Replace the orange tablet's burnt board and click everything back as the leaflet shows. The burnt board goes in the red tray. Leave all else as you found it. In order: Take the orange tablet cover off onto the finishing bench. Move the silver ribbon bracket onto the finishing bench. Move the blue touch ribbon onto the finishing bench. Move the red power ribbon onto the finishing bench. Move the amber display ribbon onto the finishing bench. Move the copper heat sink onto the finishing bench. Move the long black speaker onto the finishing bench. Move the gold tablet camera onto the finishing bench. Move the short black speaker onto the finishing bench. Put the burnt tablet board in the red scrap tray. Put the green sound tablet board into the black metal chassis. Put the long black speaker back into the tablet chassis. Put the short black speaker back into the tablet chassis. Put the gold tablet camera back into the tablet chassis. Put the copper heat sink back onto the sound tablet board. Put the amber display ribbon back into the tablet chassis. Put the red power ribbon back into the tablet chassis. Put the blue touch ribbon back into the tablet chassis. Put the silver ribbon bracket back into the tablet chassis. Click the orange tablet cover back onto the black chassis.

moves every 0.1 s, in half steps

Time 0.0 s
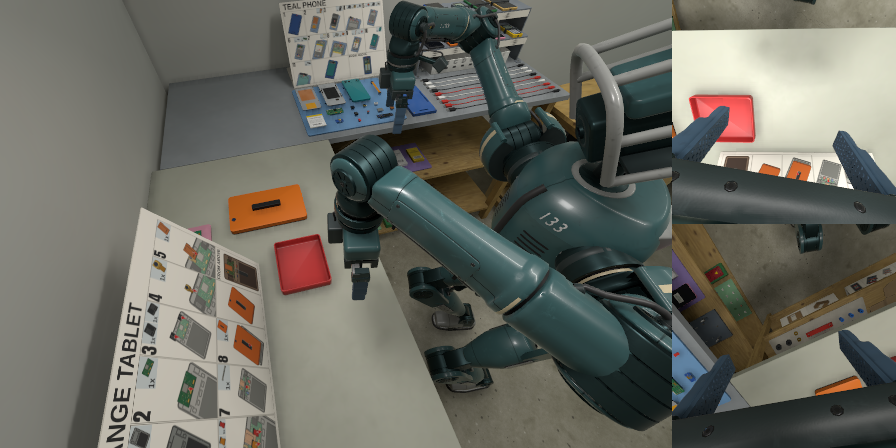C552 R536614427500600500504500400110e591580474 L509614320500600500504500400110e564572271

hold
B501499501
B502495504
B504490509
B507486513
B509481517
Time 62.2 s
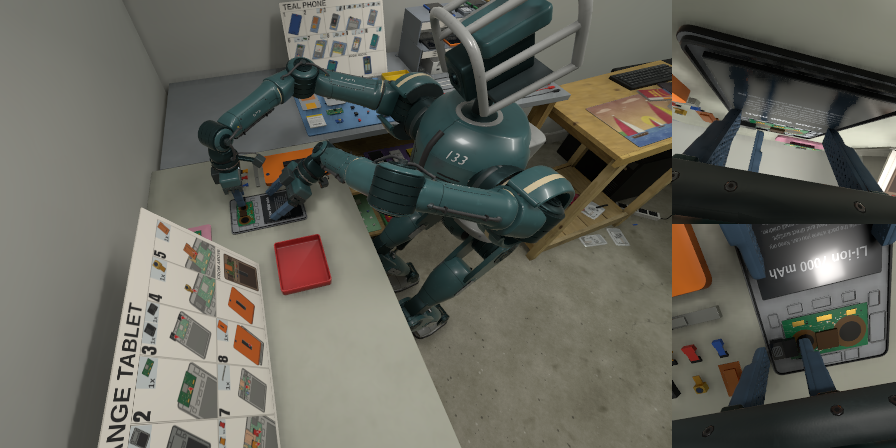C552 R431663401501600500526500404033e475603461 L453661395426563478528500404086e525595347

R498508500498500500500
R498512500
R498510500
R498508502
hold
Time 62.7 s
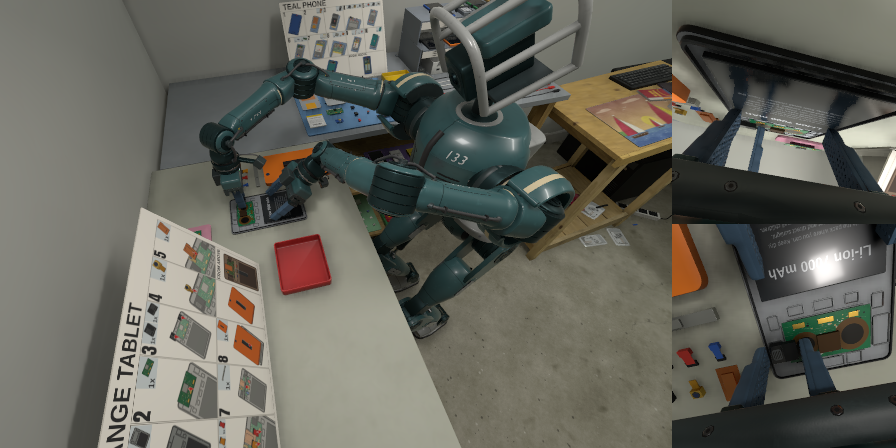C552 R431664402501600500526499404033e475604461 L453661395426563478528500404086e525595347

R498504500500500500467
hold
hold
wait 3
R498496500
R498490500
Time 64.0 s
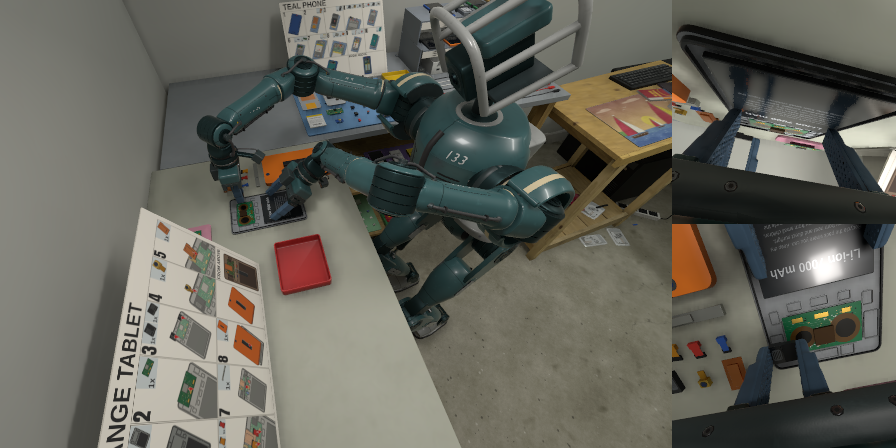C552 R431659402501600500526499404026e475602462 L453661395426563478528500404086e525595347

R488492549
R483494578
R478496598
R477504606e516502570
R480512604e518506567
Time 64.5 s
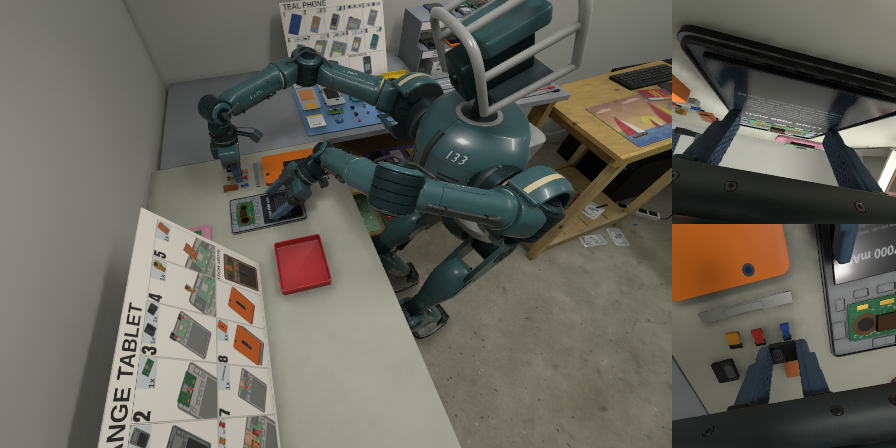C552 R427658422501600500526499404026e478602477 L452661395425563478527500404086e525595347

R478518602e519510561
R478524600
R482526584
R487526561
R492520533
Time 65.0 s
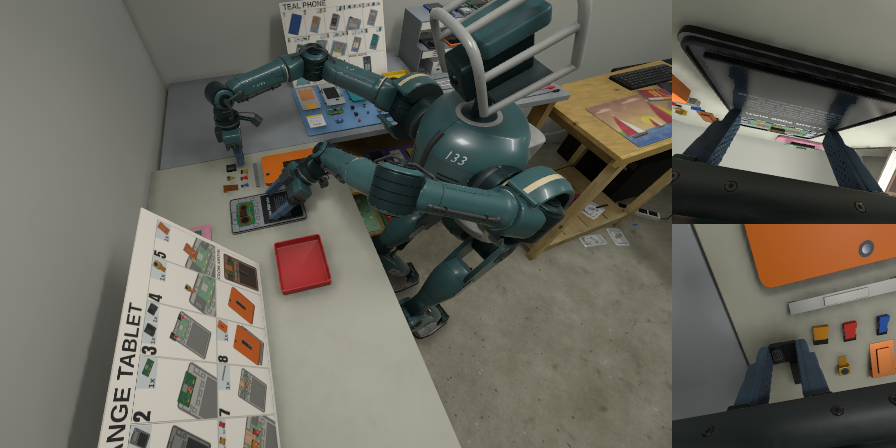C552 R422663445501600499526499404026e482606490 L453661395426563478527500404086e526595347

R495516511
R498514500
R498512498
hold
hold
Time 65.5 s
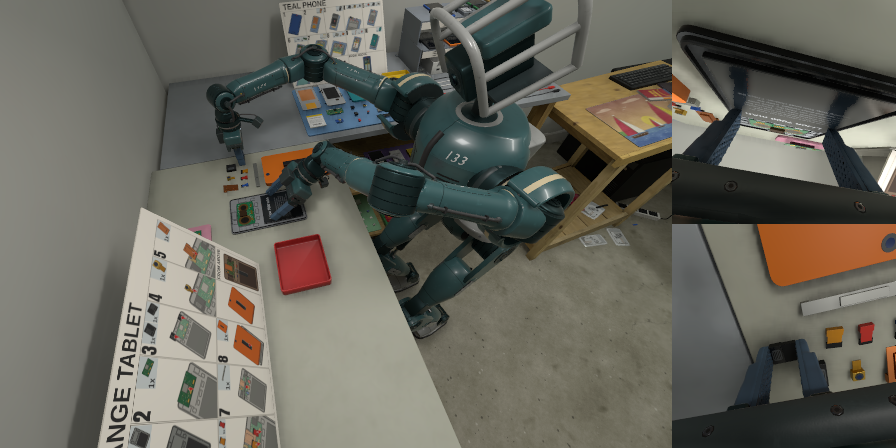C552 R422665447501600500526500404026e482607490 L453661395426563478528500404086e526596347

R498506500500500500510
R498506500500500500509
hold
hold
R498496500
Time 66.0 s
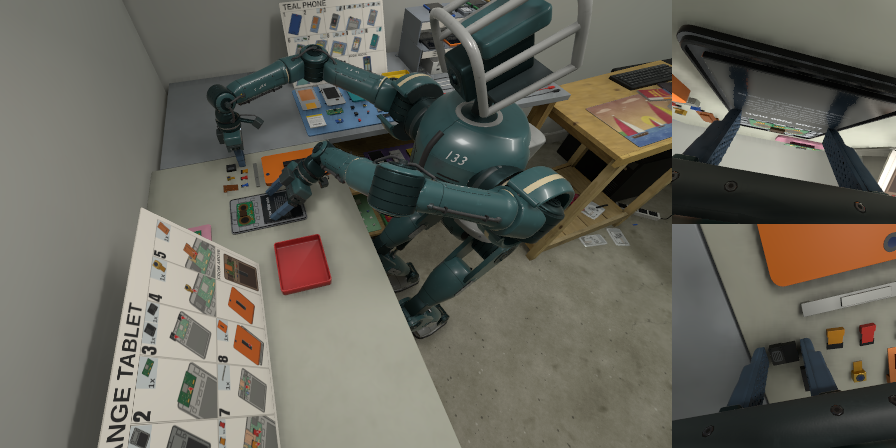C552 R422666447501600500526500404035e482607491 L453661395426563478528500404086e526596347

R498488500
R499484488
R504484464
R512484437500500498495
R516484413
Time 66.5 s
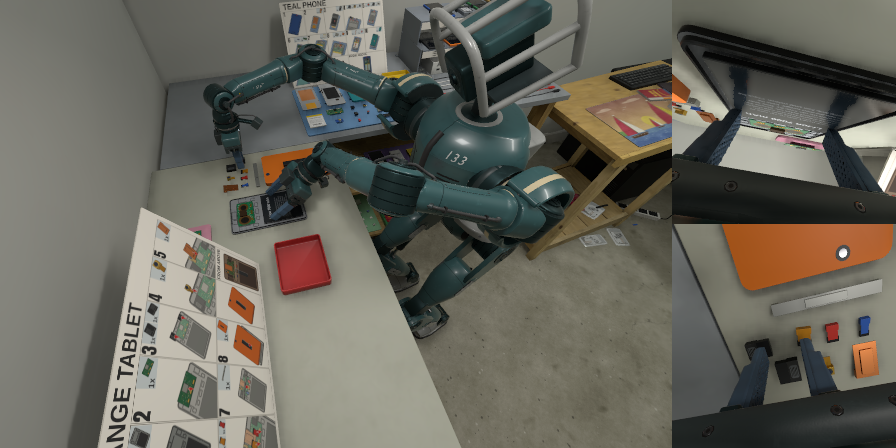C552 R424661438501600500526499404030e481605487 L453661395426563478528500404086e526596347

R518486399500500500500e483480444
R520490396
R520492396
R519498395
R519504395
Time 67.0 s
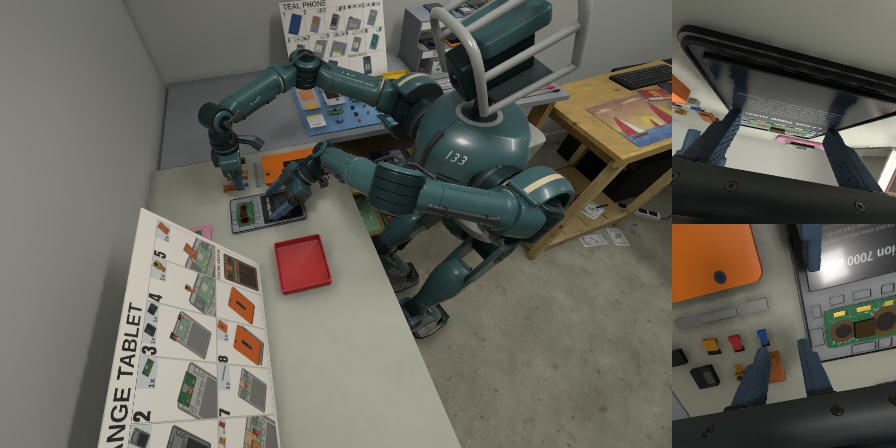C552 R430659410501600500526500404030e477602470 L453661395426563478528500404086e525595347

R520508396
R517510405
R513512423
R508514451
R503516478
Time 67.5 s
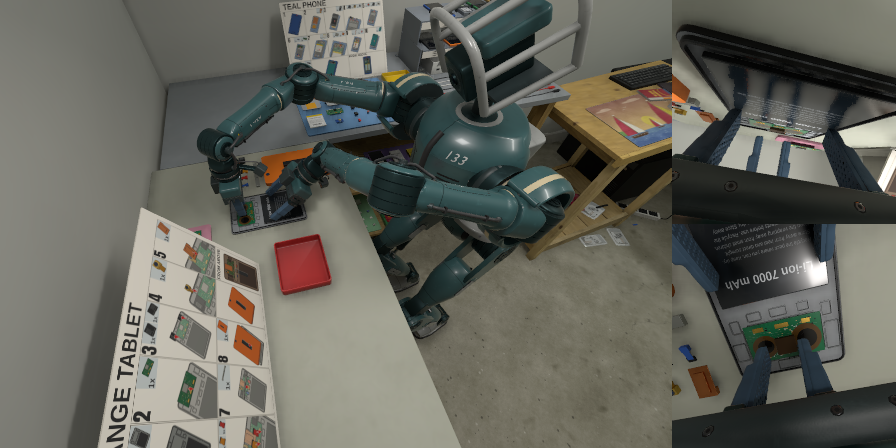C552 R434661390501600500526500404030e475603453 L453661395426563478528500404086e526595347

R498514496e500498496
hold
hold
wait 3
R498506502
R496510502502500500500
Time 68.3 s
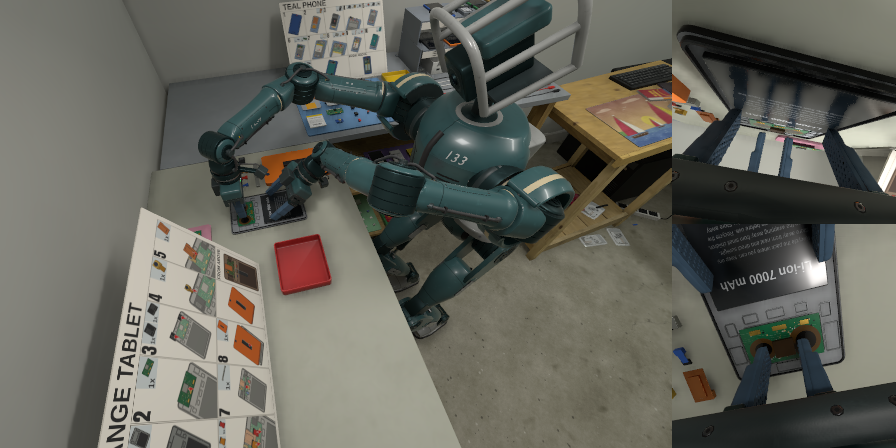C552 R434662390501600500526499404030e475603453 L453661395426563478528500404086e526595347

R496512500
R498510498
R500508500
R498508500
R498506500
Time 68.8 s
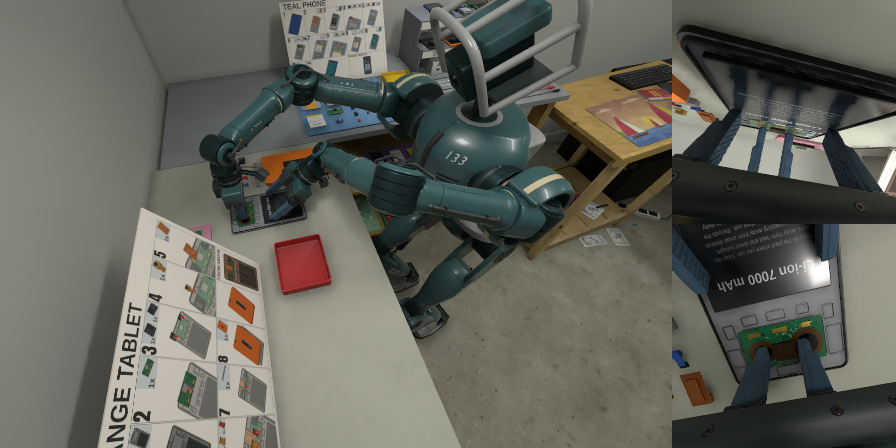C552 R434664390501600501526500404030e475604452 L453661395426563478528500404086e526595347

R498504500
R498502500500500500470
hold
R498502500
hold
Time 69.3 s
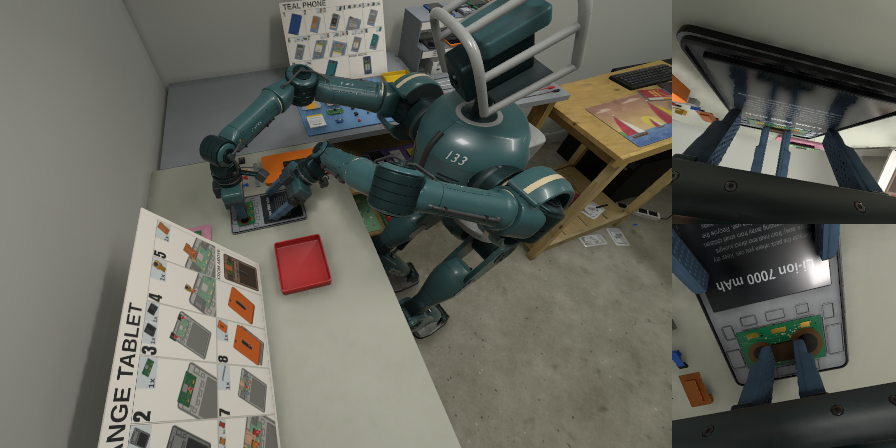C552 R434665390501600501526501404021e475604452 L453661395426563478528500404086e526595347

hold
hold
L502510500
L502498500
L500486500
L500476498
